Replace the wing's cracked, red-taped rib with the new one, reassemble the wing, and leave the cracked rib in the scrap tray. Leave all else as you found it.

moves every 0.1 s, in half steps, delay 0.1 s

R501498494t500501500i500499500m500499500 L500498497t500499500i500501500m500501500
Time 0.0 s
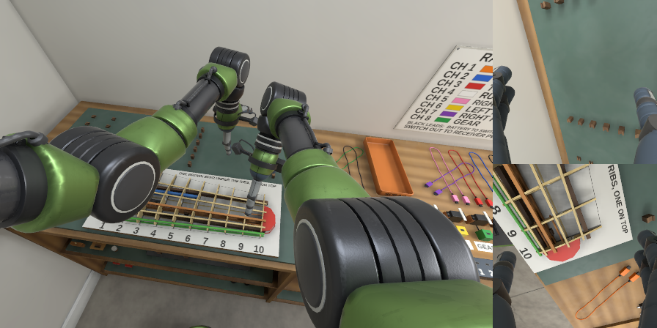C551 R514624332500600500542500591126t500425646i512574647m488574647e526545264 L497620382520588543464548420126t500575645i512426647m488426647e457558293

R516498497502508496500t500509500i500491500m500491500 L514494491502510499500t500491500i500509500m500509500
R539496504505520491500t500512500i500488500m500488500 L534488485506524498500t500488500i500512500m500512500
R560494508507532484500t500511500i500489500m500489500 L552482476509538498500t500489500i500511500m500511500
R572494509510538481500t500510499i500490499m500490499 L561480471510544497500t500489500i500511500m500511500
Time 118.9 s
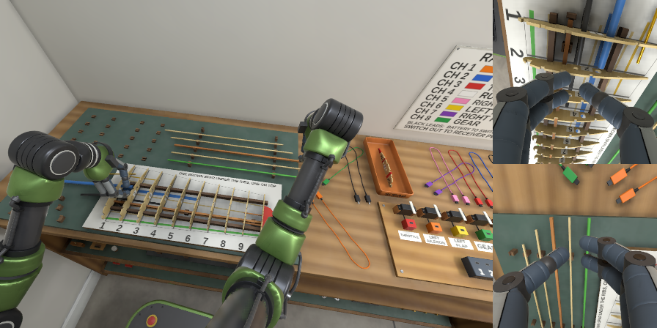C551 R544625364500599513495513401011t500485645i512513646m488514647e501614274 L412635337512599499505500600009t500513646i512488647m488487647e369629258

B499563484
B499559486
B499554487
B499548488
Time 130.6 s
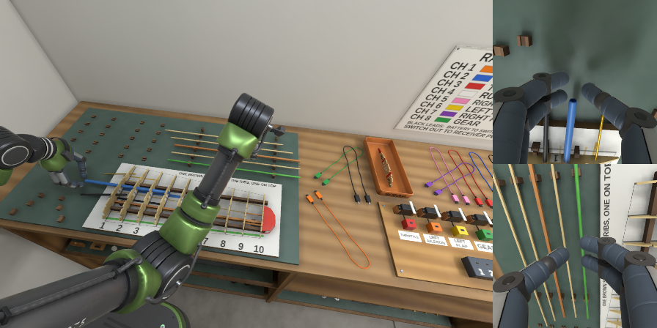C551 R508625365502599513486513402011t500485645i512513646m488514647e462614279 L372647351501600500513500599014t500516646i512485647m488485647e326629270

L509500514
L517500505
L520500499
L525498495
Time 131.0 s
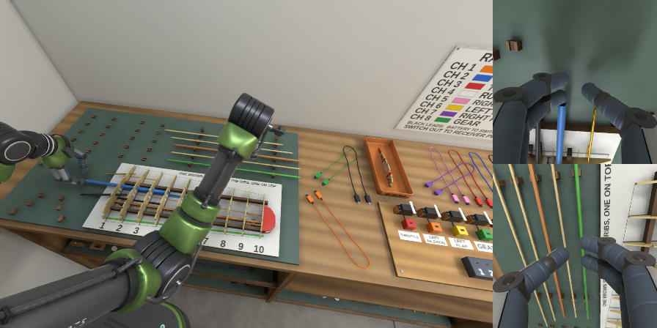C551 R508625366502599513486513402011t500485645i512513646m488514647e462614279 L374648354500600500513500599014t500516646i512485647m488485647e327629272

L532498495
L536498494
L539500494
L536500494
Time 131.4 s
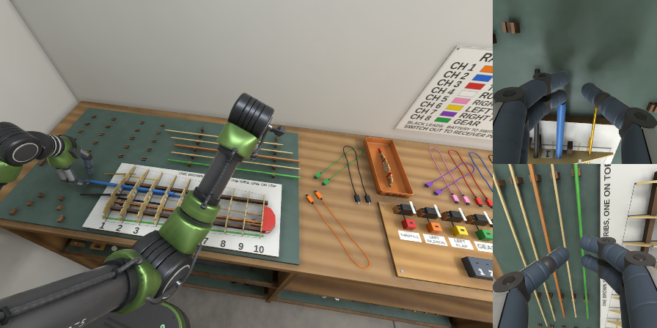C551 R508625365502599513486513402011t500485645i512513646m488514647e462614279 L379647353500600500513500599014t500516646i512485647m488485647e329629274

L532498495
L525498495
L519498495
L512500496
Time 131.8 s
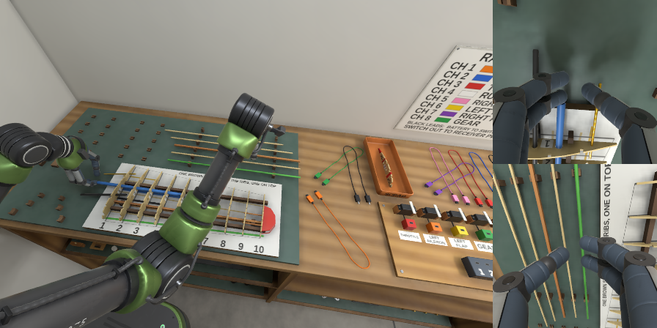C551 R508625365502599513486513402011t500485645i512513646m488514647e462614279 L384647352500600500513500599014t500516646i512485647m488485647e331629276

hold
hold
hold
hold
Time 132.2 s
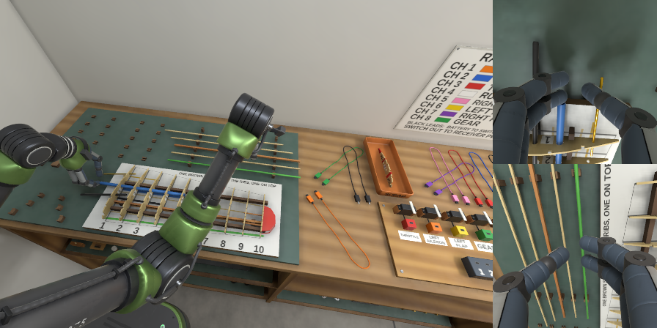C551 R508625365502599513486513402011t500485645i512513646m488514647e462614279 L386648352500600500513500599014t500516646i512485647m488485647e331629276

L512498498
L526498497
L539498494
L543500493
L539500494
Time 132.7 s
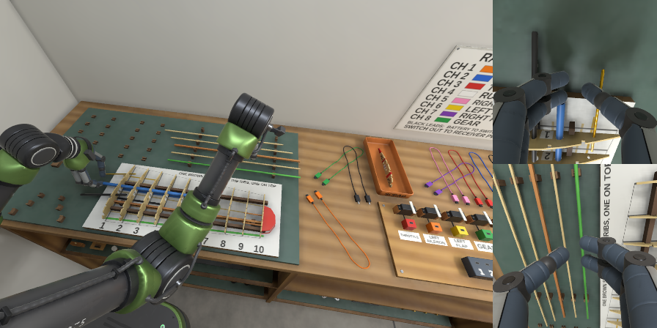C551 R508625365502599513486513402011t500485645i512513646m488514647e462614279 L390647352500600500513500599014t500516646i512485647m488485647e334629278

L532500495
L525498495
L517498496
L510498497
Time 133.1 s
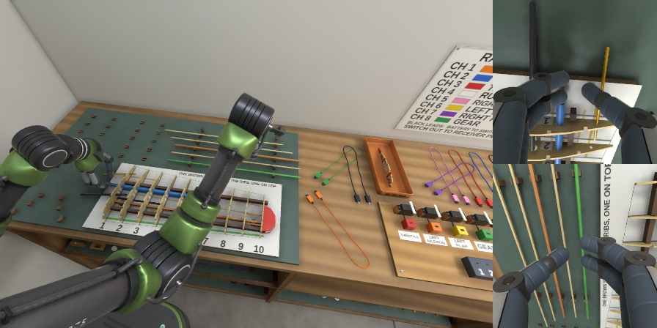C551 R508625365502599513486513402011t500485645i512513646m488514647e462614279 L396648351500600500513500599014t500516646i512485647m488485647e336629280

hold
hold
hold
L499492498t500498499i500501499m500502499
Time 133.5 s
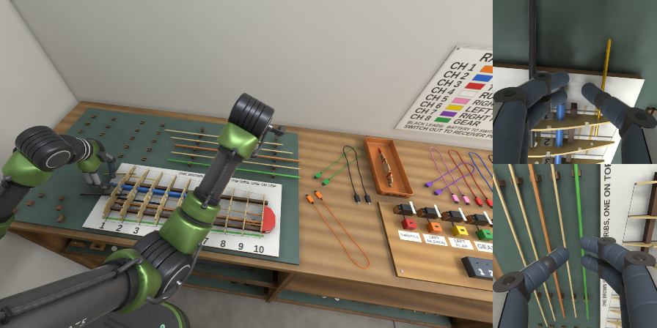C551 R508625365502599513486513402011t500485645i512513646m488514647e462614279 L397648351500600500513500599014t500516646i512485647m488485647e336629280

L499484498i500502500
L499474498
L496464498i500501500m500501500
L482456491499500496500
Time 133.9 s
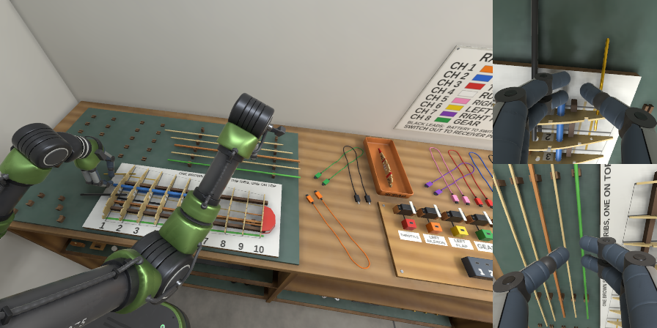C551 R508625365502599513486513402011t500485645i512513646m488514647e462614279 L397644351500600500513500599010t500514645i512487647m488486646e338629281

L465454482498498488500
L434466466497498477500
L410484452496498467500
L407504449497498464500
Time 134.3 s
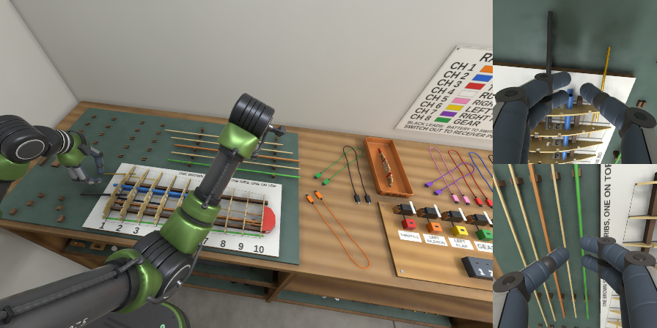C551 R508625365501599513486513402011t500485645i512513646m488514647e462614279 L388638347511599499512500599010t500514645i512487646m488487647e331629276

L421520453496498470500
L450534471498500481500
L475542485
L493542495
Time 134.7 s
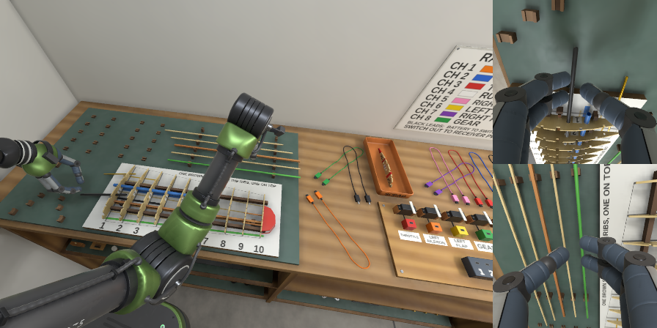C551 R508624365502599513486513402011t500485645i512513646m488514647e462614279 L378643341525597497512500599010t500514645i512487646m488487647e320628261

L499536498
L499522498
hold
hold
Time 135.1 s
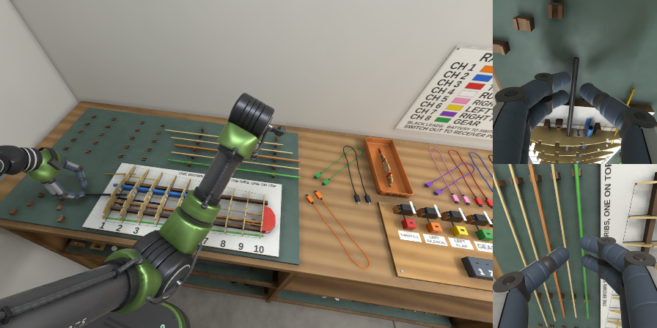C551 R508625365502599513486513402011t500485645i512513646m488514647e462614279 L378647341525597497512500599010t500514645i512487646m488487647e319628259

hold
hold
L510504497
L520508496
L527512496
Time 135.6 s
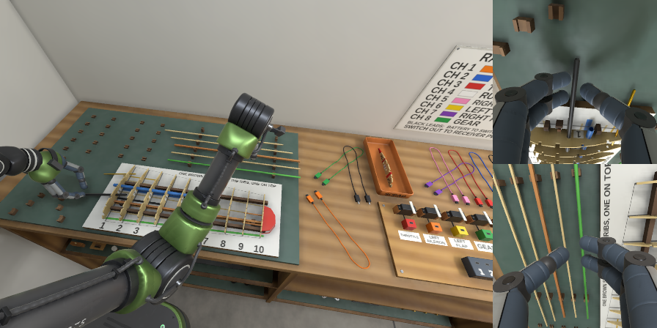C551 R508625365502599513486513402011t500485645i512513646m488514647e462614279 L379648341525597497512500599010t500514645i512487646m488487647e318628259

L526514497
L517516496
L510516497
L503514497
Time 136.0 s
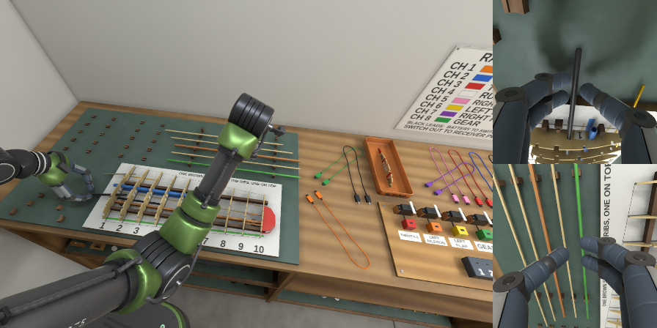C551 R508625365502599513486513402011t500485645i512513646m488514647e462614279 L383651340525597497512500599010t500514645i512487646m488487647e318628260

L499510498
L499506498
hold
hold
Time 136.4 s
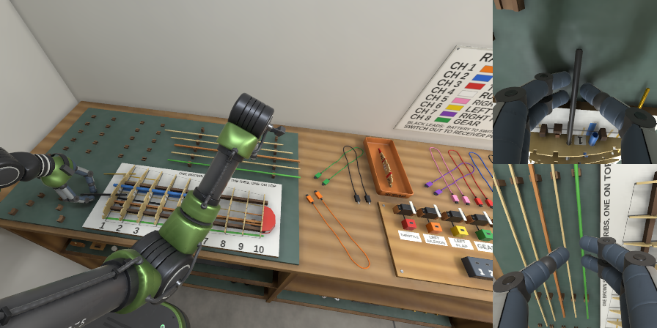C551 R508625365502599513486513402011t500485645i512513646m488514647e462614279 L383652340525597497512500599010t500514645i512487646m488487647e318628260

L499500498
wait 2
Lt500496500i500505500m500505500
hold
Lt500496500m500505500
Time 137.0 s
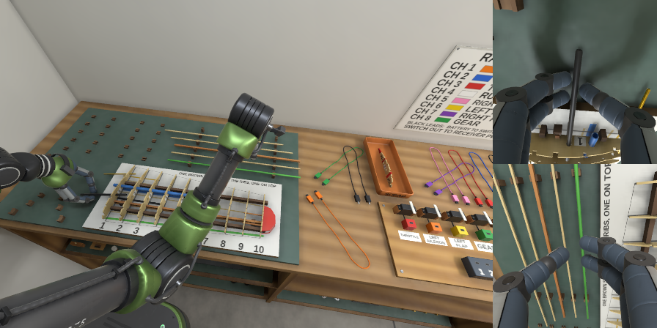C551 R508625365502599513486513402011t500485645i512513646m488514647e462614279 L383653340525597497512500599005t500512645i512490647m488489647e318628260

Lt500501500m500506500
Lt500498499i500502499m500502499
Lt500496498i500503498m500503498
Lt500495498i500502499
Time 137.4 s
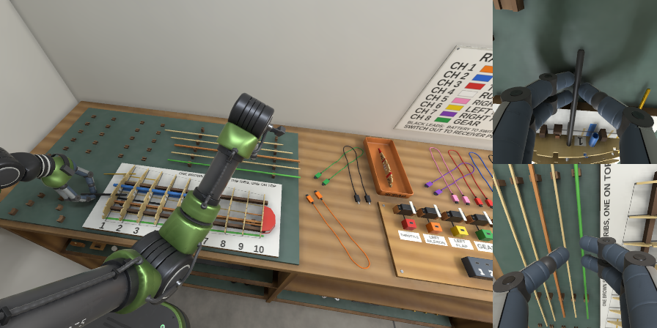C551 R508625365502599513486513402011t500485645i512513646m488514647e462614279 L383652340525597497512500599004t500512645i512491646m488491647e318628260

Lt500495498i500503499
Lm500503499
hold
Lt500496499
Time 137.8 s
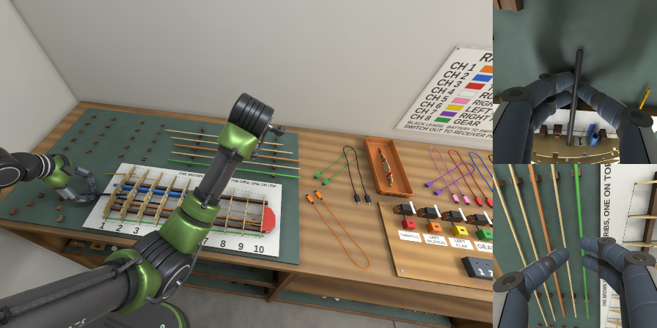C551 R508625365502599513486513402011t500485645i512513646m488514647e462614279 L383653340525597497512500599003t500511645i512491646m488491647e318628260

hold
hold
L499494498497502505500
L500490500492502512500
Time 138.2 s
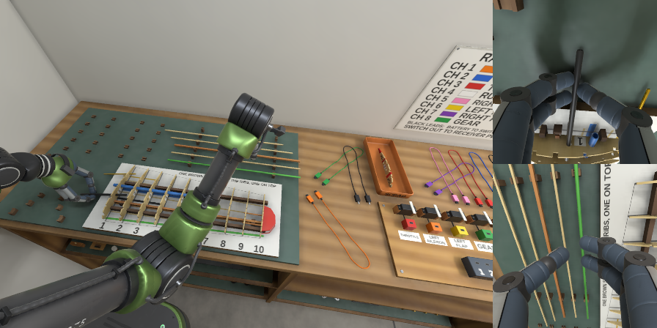C551 R508625365502599513486513402011t500485645i512513646m488514647e462614279 L383652340524597497512500599003t500511645i512491647m488491647e318628260

L501484502488502520500
L504482502486502524500
L504478502485502525500
L504478502483504527500
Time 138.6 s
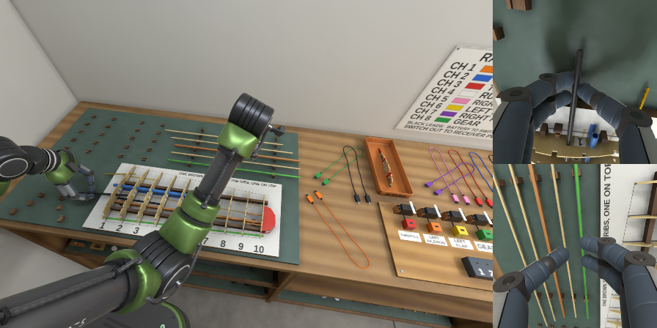C551 R508625365502599513486513402011t500485645i512513646m488514647e462614279 L384650340512599489513509599003t500511645i512491647m488491647e324629269

L504480502485504525500
L504482502486502521500
hold
hold
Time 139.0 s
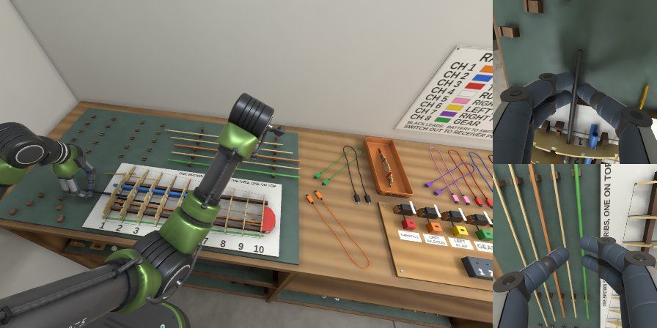C551 R508625365502599513486513402011t500485645i512513646m488514647e462614279 L384647341499598482512518598003t500511645i512491647m488491647e331629277

hold
hold
L502498496
L506498495500500503500
L509498495
